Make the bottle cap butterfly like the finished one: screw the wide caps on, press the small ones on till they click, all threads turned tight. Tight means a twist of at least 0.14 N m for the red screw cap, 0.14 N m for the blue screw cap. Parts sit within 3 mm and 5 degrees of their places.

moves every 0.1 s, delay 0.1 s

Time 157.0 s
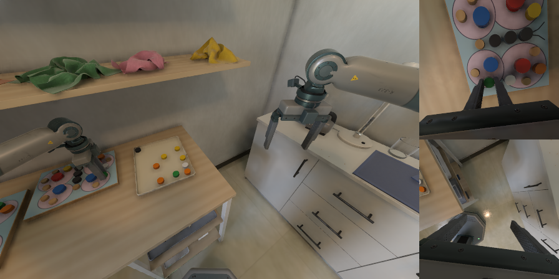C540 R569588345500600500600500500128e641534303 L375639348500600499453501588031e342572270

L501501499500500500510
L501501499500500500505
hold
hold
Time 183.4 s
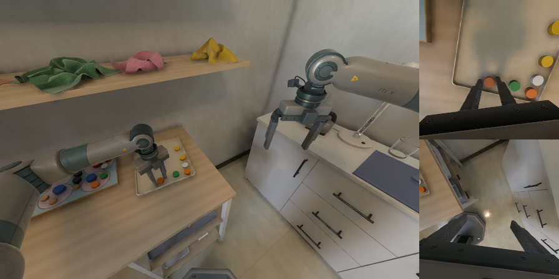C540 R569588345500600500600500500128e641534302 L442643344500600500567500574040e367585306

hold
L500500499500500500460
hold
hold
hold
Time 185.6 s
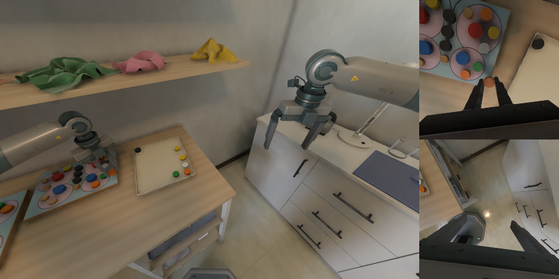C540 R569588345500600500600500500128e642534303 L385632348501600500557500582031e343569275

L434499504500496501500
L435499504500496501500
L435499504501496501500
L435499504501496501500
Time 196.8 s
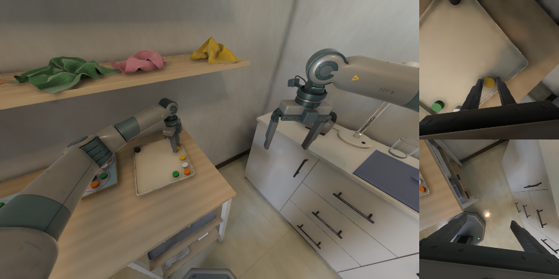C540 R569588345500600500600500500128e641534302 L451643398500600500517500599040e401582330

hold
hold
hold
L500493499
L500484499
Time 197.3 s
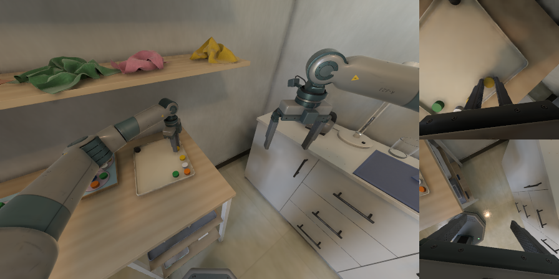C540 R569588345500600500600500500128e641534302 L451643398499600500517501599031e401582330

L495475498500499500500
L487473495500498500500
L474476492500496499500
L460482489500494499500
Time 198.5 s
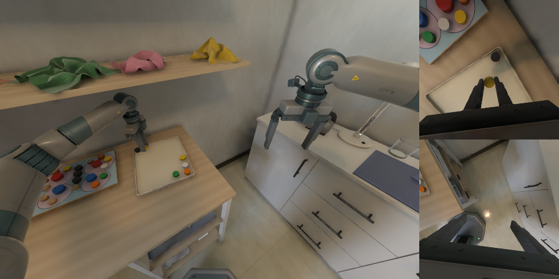C540 R569588345500600500600500500128e641534302 L409632387501600500496500600031e372576313

L434499482500492501500
L434499482500492500500
L434499482500492500500
L434499482500492500500
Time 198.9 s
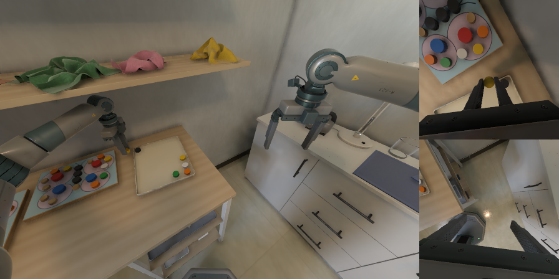C540 R569588345500600500600500500128e641534302 L386632381500600500487500599031e360574302

L434499482500492501500
L435499482500492501500
L438499483500492501500
L442498484500492500500
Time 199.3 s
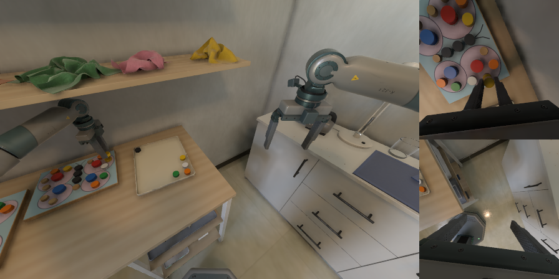C540 R569588345500600500600500500128e642534302 L363632375500600500477500597031e352572292

L451499487500492500500
L463502490500494500500
L476503493500496501500
L486503495
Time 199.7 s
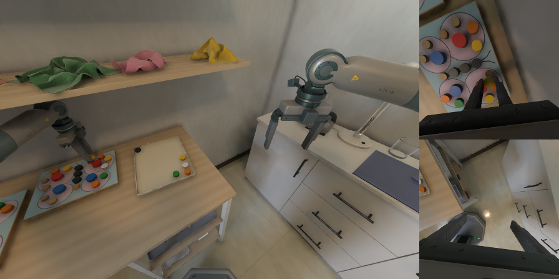C540 R569588345500600500600500500128e642534303 L347633371501600499469501595031e349570286

hold
L498500498
hold
hold
hold
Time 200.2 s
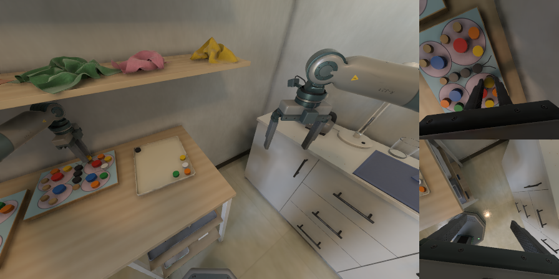C540 R569588345500600500600500500128e642534303 L344634370500600499468501595031e348570285

hold
hold
L502498500
L503498500
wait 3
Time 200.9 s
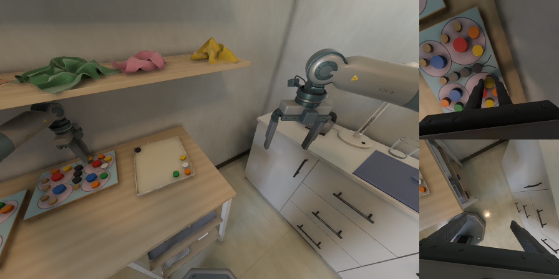C540 R569588345500600500600500500128e642534302 L345633370500600499468501595031e348570285

L500504499
L499510499
L499514499
L500515499
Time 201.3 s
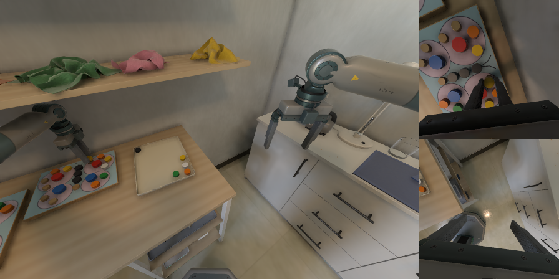C540 R569588345500600500600500500128e641534303 L344636370500600499468501595031e348571285

L500511499
L501506499501499500500
hold
L501501499500500500510
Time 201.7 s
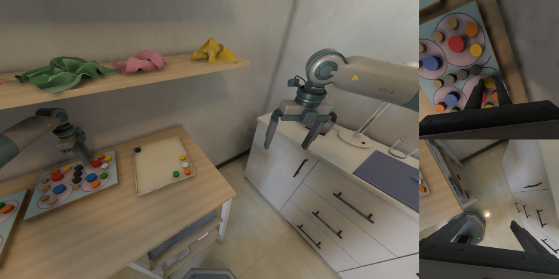C540 R569588345500600500600500500128e641534303 L344639370500600500467500595031e348572285

L501502499500500500505
hold
L500499499500500500500
hold
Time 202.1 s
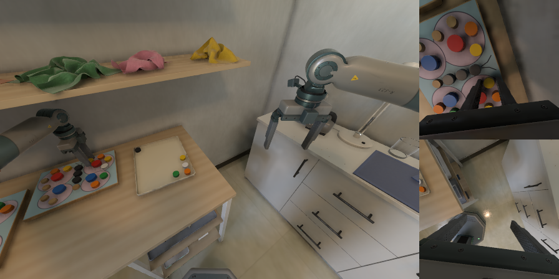C540 R569588345500600500600500500128e642534302 L344640370500600500467500594041e349572285

hold
L501497499
L501488499
L501480499
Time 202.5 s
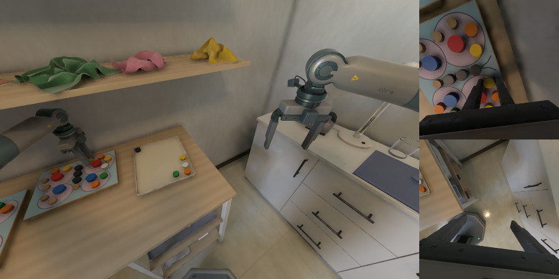C540 R569588345500600500600500500128e642534303 L344640370500600500467500595036e349572285

L501481499
L502489499
hold
hold
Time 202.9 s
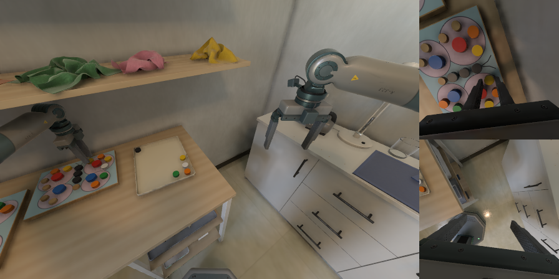C540 R569588345500600500600500500128e641534303 L344635370500600500467500595036e348571285

hold
L501499499500500500478
hold
hold
hold
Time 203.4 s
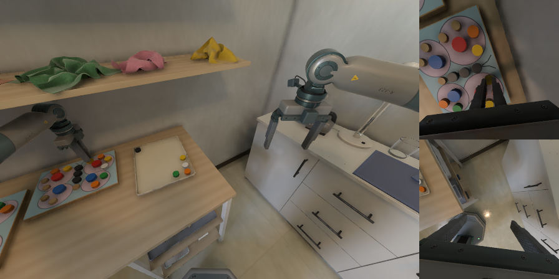C540 R569588345500600500600500500128e642534303 L345635370500600500467500595014e348571285

L500500499
L500503499
L500509499
L501516499
L501517499
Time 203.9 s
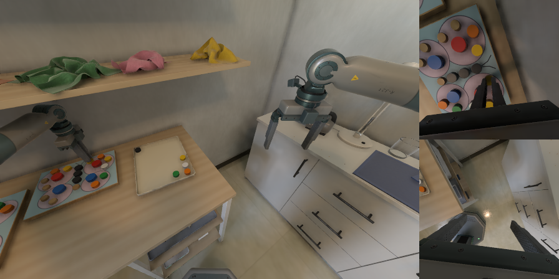C540 R569588345500600500600500500128e642534303 L344636370500600500467500595014e348571285

hold
hold
hold
hold
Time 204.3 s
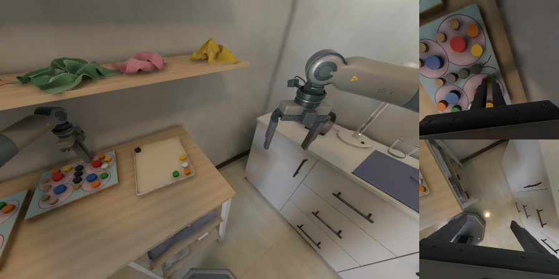C540 R569588346500600500600500500128e641534304 L344637371499600501467499594014e348572286

hold
L501504499
L502494498
L509486497500503499500
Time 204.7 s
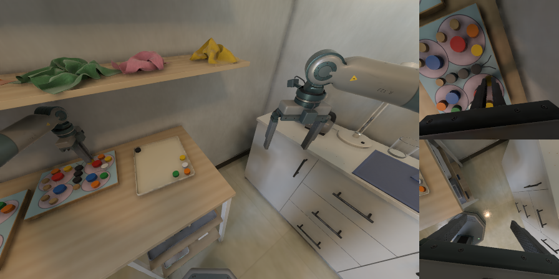C540 R569588346500600500600500500128e641534304 L344637371499600500467500595014e348572286

L519480496500507499500
L532481493500512500500
L544489492500515500526
L554496491500516500500
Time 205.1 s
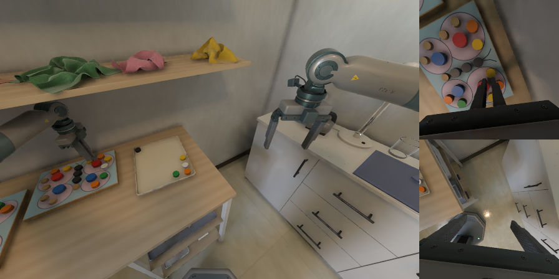C540 R569588345500600500600500500128e642534303 L351632369500600500476500597014e348570284

L560499490500516500500
L563499490500517500500
L564499489500517499500
L564499489500517499500
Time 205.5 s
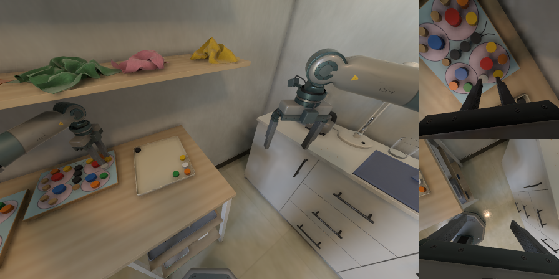C540 R569588345500600500600500500128e642534303 L372632366499600500496500600040e348571284

L564499489500516499500
L564499490499517499500
L564499490499517499500
L564499490499517500500
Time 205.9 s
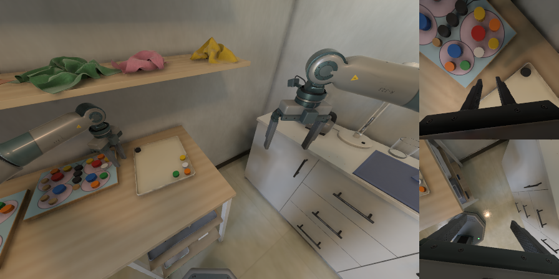C540 R569588345500600500600500500128e641534303 L393632363500600500516500599040e351574289

L564499489500516500500
L563499489500516500500
L563499489500517499500
L563499489500517499500
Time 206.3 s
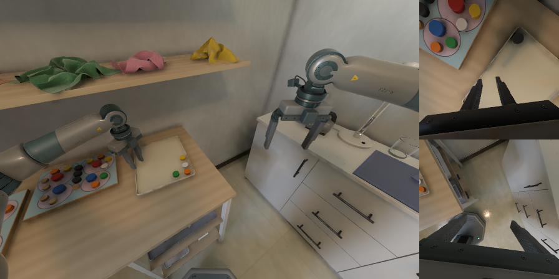C540 R569588345500600500600500500128e641534303 L415632360499600500535500594040e357577297

L563499489500517499500
L564499490500517500500e532501533
L563500490500517500500e533493534
L559505490500517500500
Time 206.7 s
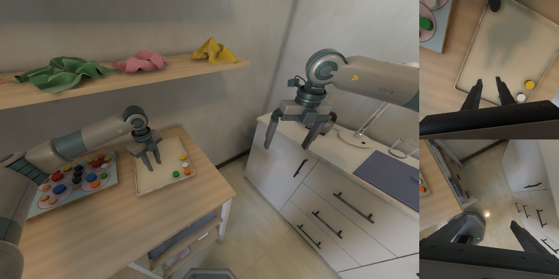C540 R569588345500600500600500500128e641534302 L437632357499600500554500584040e367580308

L552510491499516499500
L540513492499513499500
L529511495500510499500
L518508496500507500500
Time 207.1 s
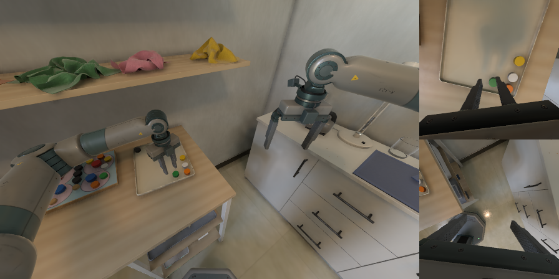C540 R569588345500600500600500500128e641534302 L454635354499600500568501573040e378580318

L510504497
hold
L501500499
hold
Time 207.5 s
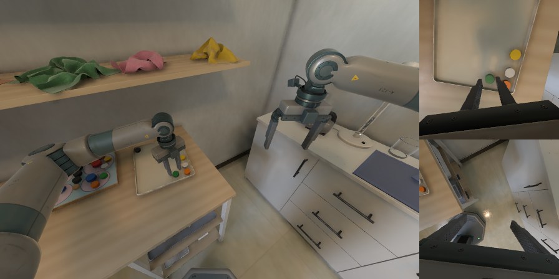C540 R569588345500600500600500500128e641534302 L458637354499600500572501570040e382581320

hold
hold
hold
L498500499
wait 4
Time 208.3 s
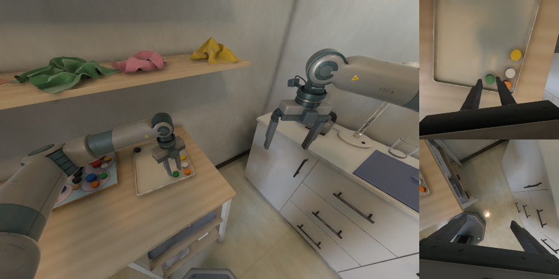C540 R569588345500600500600500500128e641534302 L458637354499600500571501570040e382581319

L500506499
L500512499
L500516499
L500513499
L500508499
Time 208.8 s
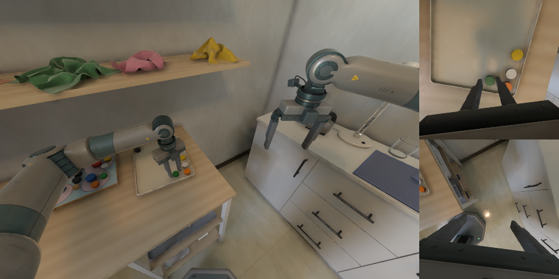C540 R569588345500600500600500500128e641534302 L458641354499600499571501570040e382583319

L500504499
hold
hold
L500499499501500499460
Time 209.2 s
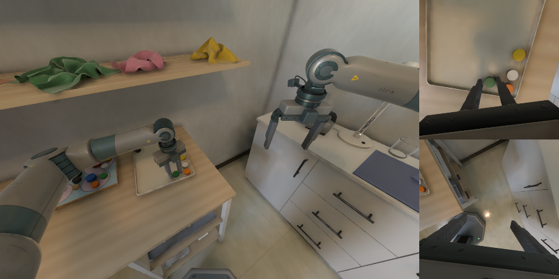C540 R569588345500600500600500500128e641534302 L458643354499600499571501570040e382584319

hold
hold
L500499499500500500500
L499497499
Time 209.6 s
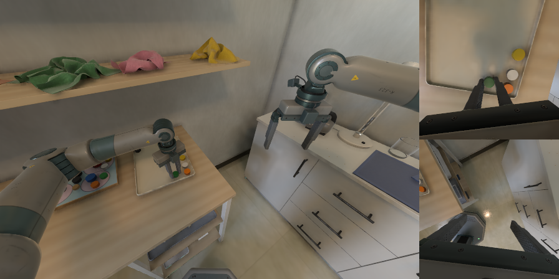C540 R569588345500600500600500500128e641534302 L458643354500600500572500570031e381584318

L499489499
L498479499
L491474497500498500500
L482474494500495500500
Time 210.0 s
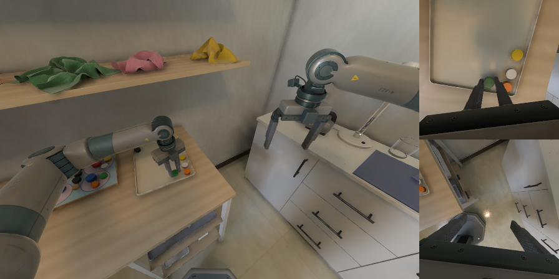C540 R569588345500600500600500500128e641534302 L458639354500600500571500570031e381583319

L467479491500492500500
L455485488500489500500
L444492486499488500500
L438497484499488500500
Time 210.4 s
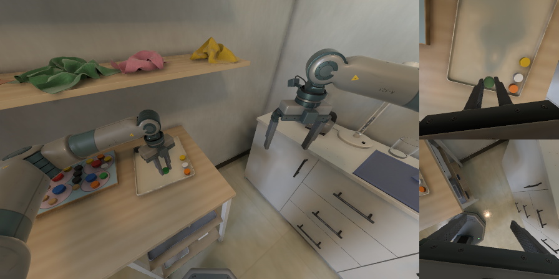C540 R569588345500600500600500500128e641534302 L446632351500600501564500577031e373578314

L435499483499488500500
L434499483500488501500
L434499483500488501500
L435499482500488501500
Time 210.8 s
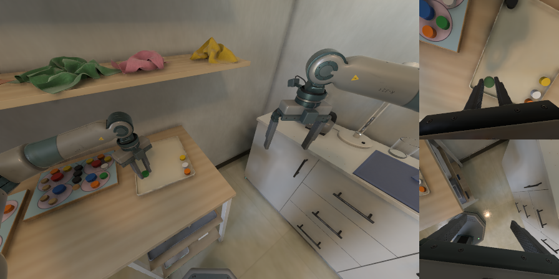C540 R569588345500600500600500500128e641534302 L427632346500600500554500584031e357575298

L435499483500487500500
L434499483500487500500
L434499483500488500500
L434499483500488501500
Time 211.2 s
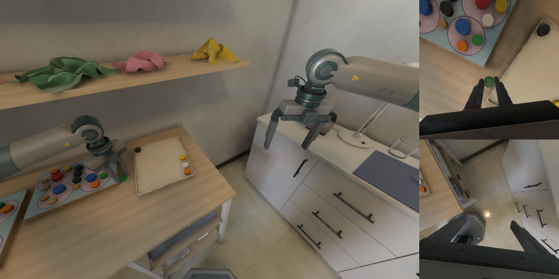C540 R569588345500600500600500500128e641534303 L402632339500600500539500592031e345570279

L435499483500488501500
L435499483500488501500
L435499483500488500500
L435499483500488500500
